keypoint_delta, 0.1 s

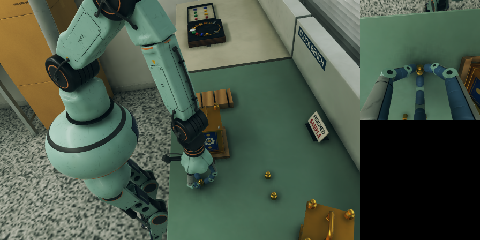R -59 733 514, 0 100 0, 56 0 83, 20, tips 0 -17 147, 15 9 147, -16 9 147. Base. Camera 755, -11 66 74, 99 17 0

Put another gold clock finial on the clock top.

R500500500505500507495500493t500505500i496497500m504497500 B500500500
